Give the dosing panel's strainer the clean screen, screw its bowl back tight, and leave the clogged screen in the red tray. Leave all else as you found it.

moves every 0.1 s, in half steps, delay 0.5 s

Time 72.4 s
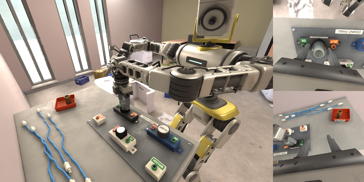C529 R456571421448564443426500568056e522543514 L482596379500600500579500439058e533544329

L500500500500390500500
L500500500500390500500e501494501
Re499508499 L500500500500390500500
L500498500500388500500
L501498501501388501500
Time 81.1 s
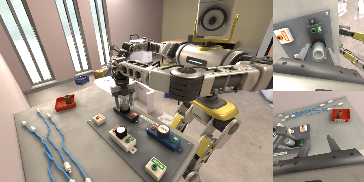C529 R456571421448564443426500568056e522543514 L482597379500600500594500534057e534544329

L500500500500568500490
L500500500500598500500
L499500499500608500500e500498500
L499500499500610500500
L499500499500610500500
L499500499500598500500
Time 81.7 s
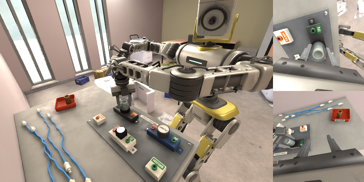C529 R456571421448564443426500568056e522543514 L482597379500600500598500521046e534544329

L497500500500580500500e500498500
L497500500500566500500
L497500500500562500500
L500500503500566500500
L501500501500566500500
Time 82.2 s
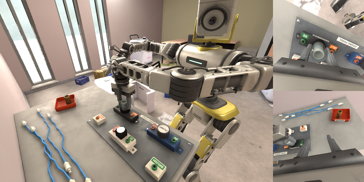C529 R456571421448564443426500568056e522543514 L482597379500600500570500429046e534545328

L501500501500550500500
L501500501500526500500
L501500501
hold
hold
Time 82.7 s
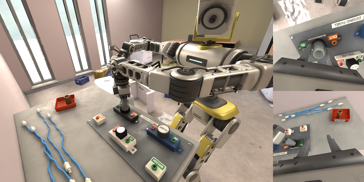C529 R456571421448564443426500568056e522542514 L482597379500600500517500402047e533545329

hold
hold
L501500501
hold
L503500503
hold
hold
L503500503500506500524
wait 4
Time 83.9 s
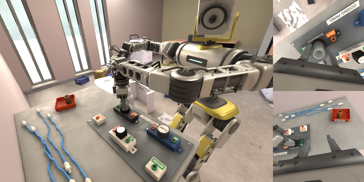C529 R456571421448564443426500568056e522542514 L482597379500600500503500400046e533545329

L499500499
L499492499
L500480500
L500458500
L500436500
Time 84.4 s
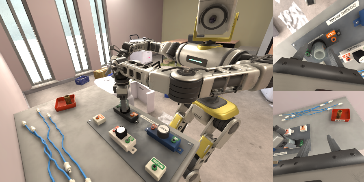C529 R456571421448564443426500568056e522542514 L482597379500600500501500400070e534545329

L500422500
L501418501
L500428500
L500450500
L500472500
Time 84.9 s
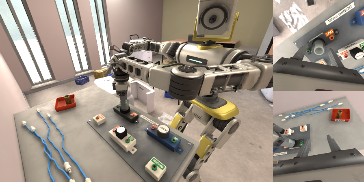C529 R456571421448564443426500568056e522542514 L482589379500600500501500400070e533541329

L500490500
hold
hold
hold
hold
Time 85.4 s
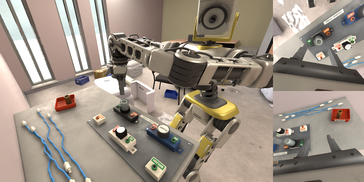C529 R456571421448564443426500568056e522542514 L482572379500600500501500400070e534533331

L499500499
hold
hold
hold
hold
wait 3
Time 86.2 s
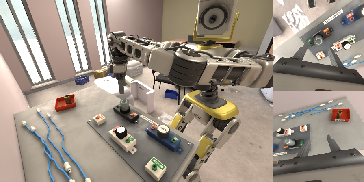C529 R456571421448564443426500568056e522542514 L482572379500600500501500400070e534533331

hold
hold
hold
hold
hold
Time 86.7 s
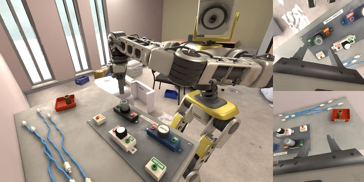C529 R456571421448564443426500568056e522542514 L482572379500600500501500400070e534533331

hold
hold
hold
hold
hold
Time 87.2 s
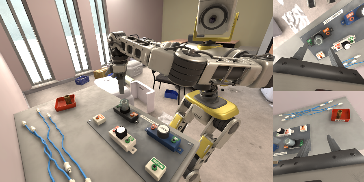C529 R456571421448564443426500568056e522542514 L482572379500600500501500400070e534533331

done
